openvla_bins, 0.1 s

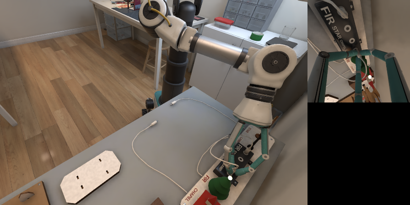R 223 187 418, -17 96 23, -7 22 -97, 7, tips 0 -10 198, 8 5 199, -9 4 199. Base. Camera 473, 5 -72 -70

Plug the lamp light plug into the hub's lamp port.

128 128 128 128 128 128 20 128 129 127 126 127 126 130 127 126 128 128 128
